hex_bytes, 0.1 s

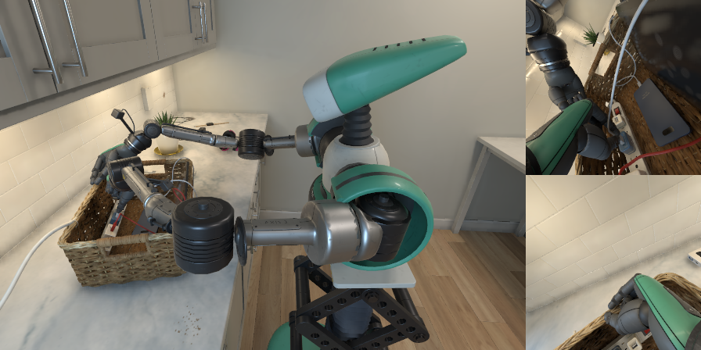R -487 421 754, -26 54 -80, -85 27 46, 0, tips 15 37 125, 16 57 126, 6 44 76, -10 40 67, -22 39 59. L -406 483 704, -42 91 -3, 21 7 -97, 0, tips 12 -40 123, 17 -52 125, 6 -45 63, -10 -43 56, -22 -42 52. Base. Camera 1494, 0 47 88, 100 -1 0

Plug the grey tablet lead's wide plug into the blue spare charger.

800800800800800800FFF8008008008008008007F77FC7EE80080080080080080080680180B800800800FFF8008007F380080D7F3800800800800800800800800800800800800
